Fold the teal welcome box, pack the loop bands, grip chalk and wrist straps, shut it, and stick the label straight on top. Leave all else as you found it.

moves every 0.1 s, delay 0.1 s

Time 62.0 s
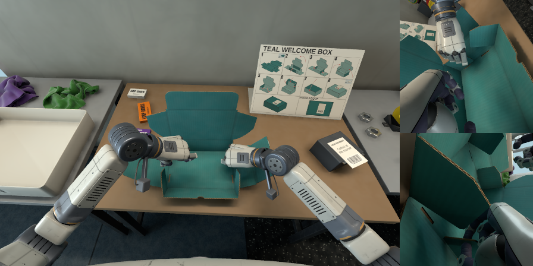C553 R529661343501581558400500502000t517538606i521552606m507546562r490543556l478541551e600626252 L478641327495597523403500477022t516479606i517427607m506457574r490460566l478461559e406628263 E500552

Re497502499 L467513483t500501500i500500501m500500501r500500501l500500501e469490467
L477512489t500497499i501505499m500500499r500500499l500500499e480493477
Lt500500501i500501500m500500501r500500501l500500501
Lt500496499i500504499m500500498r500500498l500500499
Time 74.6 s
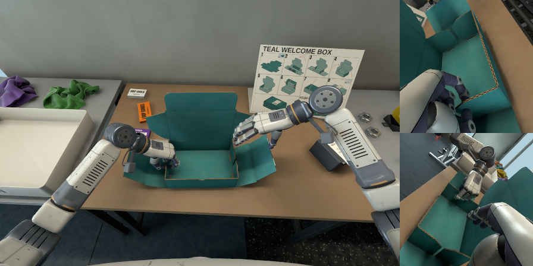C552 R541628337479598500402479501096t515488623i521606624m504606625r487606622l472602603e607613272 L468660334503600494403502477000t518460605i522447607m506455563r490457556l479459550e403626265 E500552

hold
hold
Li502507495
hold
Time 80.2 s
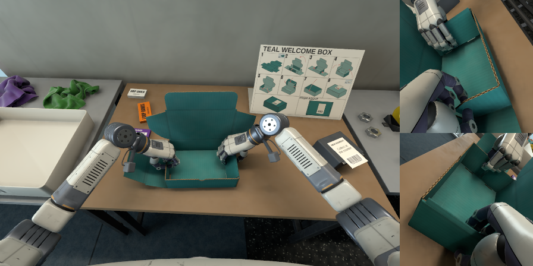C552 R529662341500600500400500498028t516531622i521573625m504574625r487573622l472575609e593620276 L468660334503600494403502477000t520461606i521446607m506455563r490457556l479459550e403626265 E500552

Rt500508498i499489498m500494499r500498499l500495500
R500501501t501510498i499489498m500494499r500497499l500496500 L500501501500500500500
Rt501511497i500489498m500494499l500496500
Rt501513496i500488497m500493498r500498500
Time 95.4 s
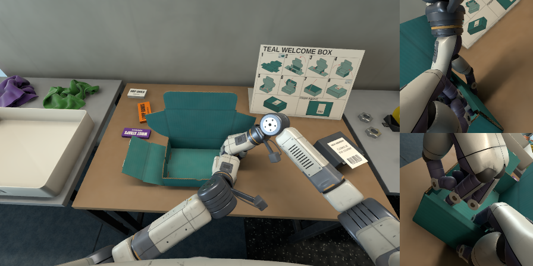C553 R529661340500600500400500497003t516540623i521559625m504558625r487558620l473556609e594620276 L524653324509597524470526408000t521455580i518453624m506456575r490460566l478461560e441639254 E500552

Li499497501
L501506500i499498501
L501508500t501502501i499498501
Li499497501
hold
Lt501502502
hold
Rt500530484i499482492m500494498r501496499l500497499 Lt500503502
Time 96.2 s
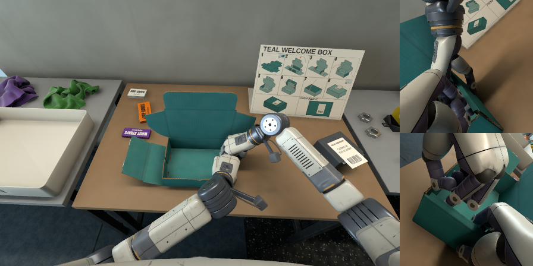C553 R529661341500600500400500497003t516540623i521558625m504558625r487558621l473557609e595620276 L524653324509597524470525408000t521455580i517452625m506456575r490460566l478461560e441639254 E500552

L501502500501499501500
L501493500501498501500e503500503
L501485500501497501500
L501480501
L502481500t500499499i499500500
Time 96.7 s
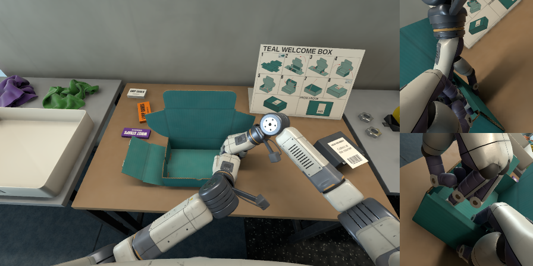C553 R529661340500600500400500497003t516540623i522559625m503558625r488558621l472556609e594620275 L523651324507597524472525407000t521457581i517450625m506456575r490460566l478461560e442638254 E500552

Ri498482493m501495498r500495498l502498499 L503486500t500498499i500501500
L504491500500499500500
L505496500i500501500
Rt500529485i499481492 L505499500i500501500
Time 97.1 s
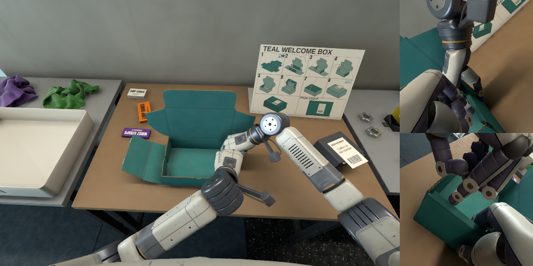C553 R529661340500600500400500498003t516541623i521559625m503559625r487557621l473556609e594620276 L525645324507597525473526407000t521456581i517451625m506456575r490460566l478461560e446638255 E500552

L503502500
L502504500
L501506500
Rt500529485i500480491 L500506500
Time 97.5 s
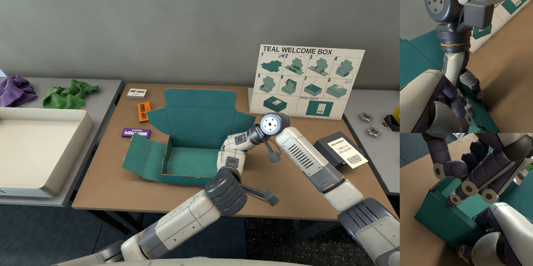C553 R528661340500600500400500498003t515541623i520559625m503559625r487557621l473556609e594620276 L526645324507597525473526407000t521456581i517452625m506456575r490460566l478461560e447638256 E500552

L499506500
L499508500
Ri497483493 L499511500i500499500
L499512500
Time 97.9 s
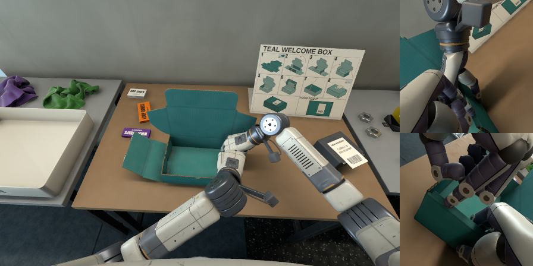C553 R529661341500600500400500498003t516540623i524559625m503558625r487557621l474555609e594620275 L526646324508596525473526407000t521456581i517453624m506456575r490460566l478461560e447638255 E500552

L499512499
Ri498481492 Li499497501
Li499496501
hold
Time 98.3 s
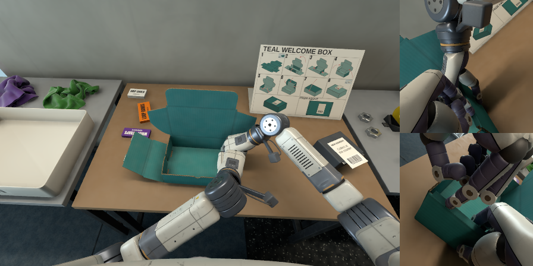C553 R529662341500600500400500498003t515541623i521559625m503559625r487557621l473555609e594620276 L526646324508596526473527408000t521456581i517452624m506456575r490460566l478461560e447638255 E500552

hold
R500498500 L499514500i500501500
R499499500 L499516500i500502500
R499500500r501495498l499499500 L499518499
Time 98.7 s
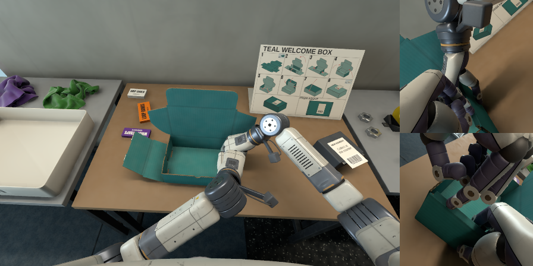C553 R529662341500600500400500498003t515540623i521559625m503559625r487557621l473555609e594620276 L527646324508596526473528408000t521456581i517452624m506456575r490460566l478461560e447638255 E500552

L499520499i500500499
Li500501499
Li500499500
R500500500 Li500501500
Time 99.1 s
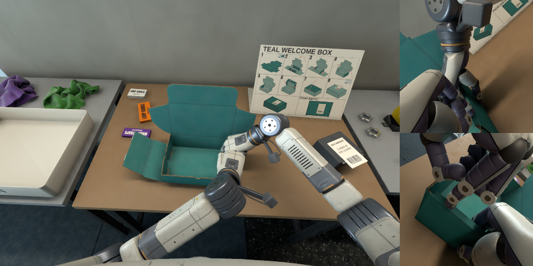C552 R529662341500600500400500498003t515540623i520559625m503558625r488557621l472555609e594620276 L527647325508596527474528408000t521456581i517453624m506456575r490460566l478461560e446638255 E500552

hold
hold
Li500499500
L499514500497502501500
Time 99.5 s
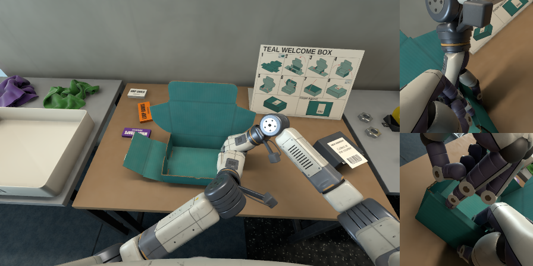C552 R529662341500600500400500498003t515540623i520559625m503559625r488557621l472555609e594620276 L527647325508596527474528408000t521456581i517453624m506456575r490460566l478461560e446638255 E500552

L499506500497504501500i500498500
L499501500497505501500i500499500
L498498500
L497497500499502501500e495498506
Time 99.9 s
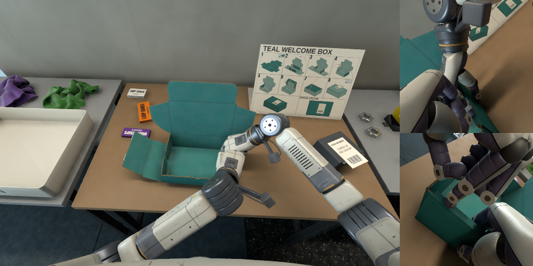C553 R529662340500600500400500498003t515541623i520559625m503559625r488557621l472555609e594620275 L526646324509597524469526409000t521456581i517453624m506456575r490460566l478461560e445638255 E500552

L496497501i500499500
L496499501i500499500
L498502501
L500505500i500499500
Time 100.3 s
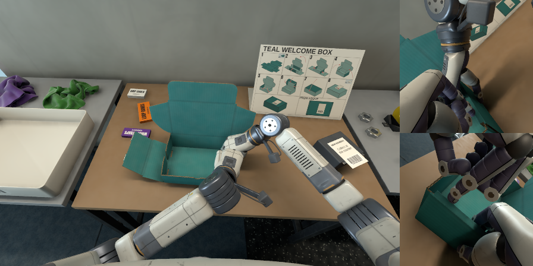C553 R529662340500600500400500498003t515541623i520559625m503559625r488557621l472555609e594620275 L525646324508597524468525409000t521456581i518455624m506456575r490460566l478461560e443638257 E500552

L500507500
L500510499i500499500
L500515499i499497501
Rt501529485i500480491l501499499 L500517499i499496501
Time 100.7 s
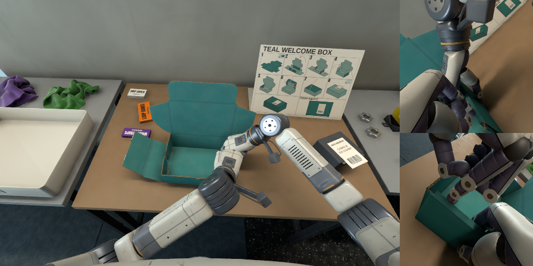C553 R529662340500600500400500498003t515541623i520559625m503559625r488557621l472555609e594620275 L525647325509596525468527409000t521457581i518455623m506456575r490460566l478461560e443638257 E500552

L499518499i499495502
Ri498482492
Ri495485494l501499500 Li499495502
hold
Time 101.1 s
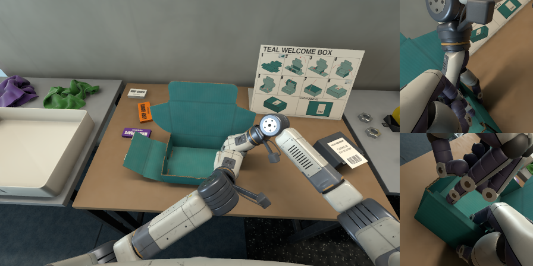C552 R529662341500600500400500498004t515540623i523559625m504558625r488556621l473555608e594620276 L525647325510596526468528409000t521456581i518454624m506456575r490460566l478461560e443638256 E500552

Rt501529485i498482492 L500518500i499495502
hold
Rt501527486 Li499494502
Rt500524489i497485495m500497499r500496498 L499519501
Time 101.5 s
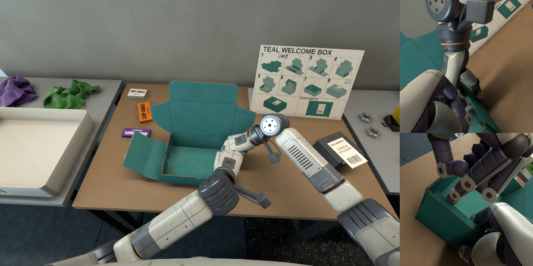C552 R529662341500600500400500498004t515540623i523559625m503558625r488557621l473555609e594620276 L525646325510596526468528409000t521456581i518454624m506456575r490460566l478461560e443638256 E500552

R500501500t500522490i497487495 L499521501
Rt500520491m500498499 L499523501i499493502
R500502501t500519492 L499524500
Rt500518492m501498499
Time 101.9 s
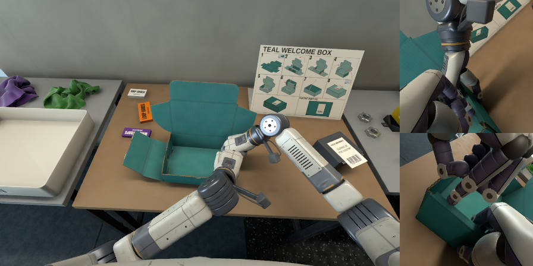C552 R529662341500600500400500498004t515540623i522559626m503559625r487557621l473555609e595620276 L525647325511596526468529410000t521456581i518454624m506456575r490460566l478461560e443638257 E500552

Rt500518493i499487495r501497498l501500500 L499524501i499492502
Rt500517493i499488495 Li499493502
Rt501517493
Rr500498499l499501500
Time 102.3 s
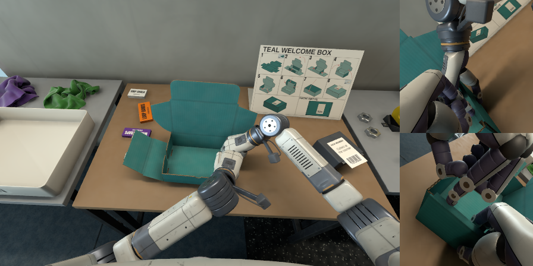C552 R529662341500600501400500498005t514539623i521559625m504559625r488557620l474555609e594620276 L525647325511596527468529410000t521456581i517454624m506456575r490460566l478461560e442638257 E500552

L498524502
L498526502
L498527502
L499529501
L499530502
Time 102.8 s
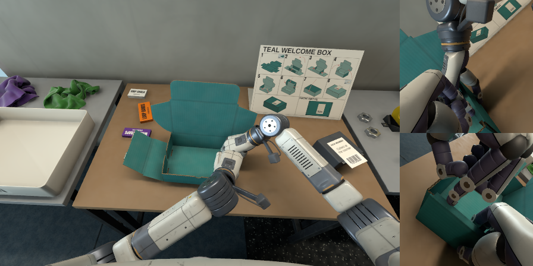C552 R529662341500600501400500498005t514540623i521559625m504559625r487557620l473556609e595620276 L525647325511596527468529410000t521456581i517454624m506456575r490460566l478461560e442638257 E500552

hold
hold
Li499492502
hold
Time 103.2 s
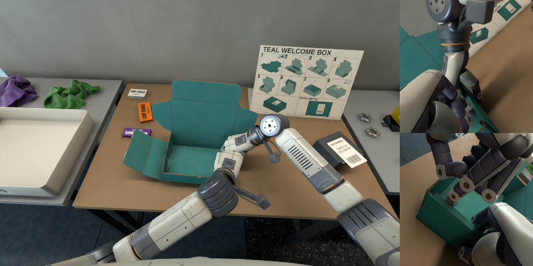C552 R529662341500600501400500498005t514539623i521559625m504559625r487557620l473556609e595620277 L526647325512595527468530410000t521456581i517454624m506456575r490460566l478461560e442638257 E500552

L497528502
L497518501
R499501502 L498506501i498491502
Rt502516494 L499495502i498490502
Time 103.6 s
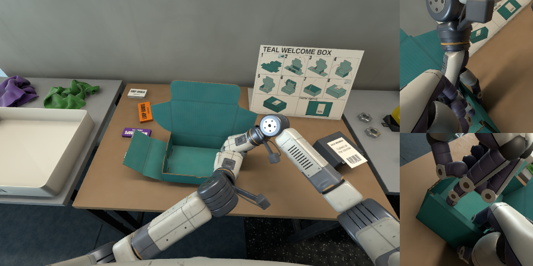C552 R529662341500600501400500498005t514540623i521560625m504559625r487557620l473556609e594620276 L525647325512596527468529410000t521456581i517454624m506456575r490460566l478461560e442638256 E500552

L500485502i498490502e505498509
L497478502500501500500i499495501
L492478501500504500500i500502500
L478480504499511500500i501504499
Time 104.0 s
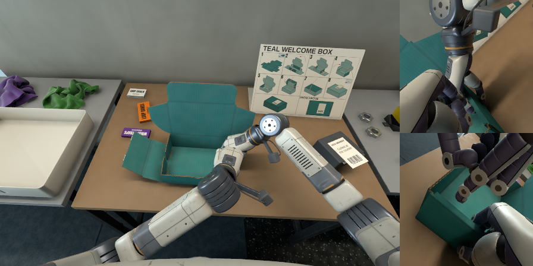C553 R528662340500600500400500498005t515540623i521560625m504559625r487557620l473556609e594620275 L524642324509597524467526409000t521456581i516448626m506456575r490460566l478461560e443638258 E500552

L466482506499518501500
L454483508499523501500
L450485509499525500500
L452489509499524500500
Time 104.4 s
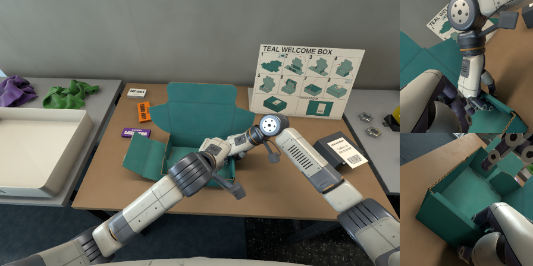C553 R528662340500600500400500498005t515540623i521560625m504559625r487557620l473556609e594620275 L512635326513597521448525418000t521456581i517452625m506456575r490460566l478461560e428635264 E500552

Rt503516494 L457493509499522500500
L461496509499520501500
L462497510499520501500
L463497511499520500500
